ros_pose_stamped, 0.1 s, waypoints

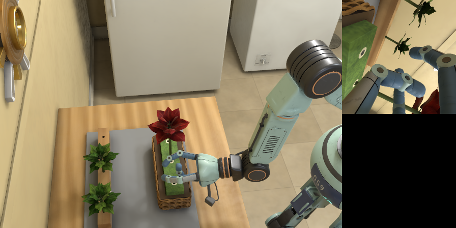R 563 -160 134, 88 -43 -20, 16 -13 98, 39, tips 0 28 102, 23 13 146, -23 13 146. Base. Camera 852 464 1134, -29 -61 -74, -91 42 1
pose: {position: {x: 0.5632, y: -0.1599, z: 0.1336}, orientation: {x: 0.667, y: 0.395, z: 0.349, w: 0.526}}
gripper: {position: 0.0385}
thumb: {thumb_x: 0.0000, thumb_y: 0.0284, thumb_z: 0.1023}
index: {index_x: 0.0231, index_y: 0.0135, index_z: 0.1464}
middle: {middle_x: -0.0231, middle_y: 0.0133, middle_z: 0.1464}
base: {forward: 0.0000, left: 0.0000, turn_left: 0.000}

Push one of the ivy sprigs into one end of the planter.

pose: {position: {x: 0.6504, y: -0.1358, z: 0.1038}, orientation: {x: 0.673, y: 0.397, z: 0.335, w: 0.527}}
gripper: {position: 0.0372}
thumb: {thumb_x: 0.0000, thumb_y: 0.0285, thumb_z: 0.1026}
index: {index_x: 0.0225, index_y: 0.0127, index_z: 0.1458}
middle: {middle_x: -0.0226, middle_y: 0.0129, middle_z: 0.1458}
base: {forward: 0.0004, left: -0.0004, turn_left: 0.000}
